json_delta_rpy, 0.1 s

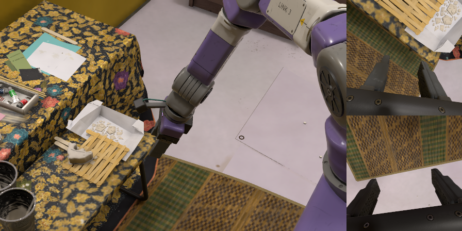R 426 52 41, 0 0 -100, 0 100 0, 94. L 231 601 85, -5 34 -94, 89 45 11, 52. Camera -596 128 1092, 64 33 -69, 50 -87 4

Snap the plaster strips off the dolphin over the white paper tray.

{"left": {"position": {"x": -14.5, "y": 16.9, "z": -0.3}, "rotation": {"roll": 3.4, "pitch": 1.1, "yaw": -2.2}}}
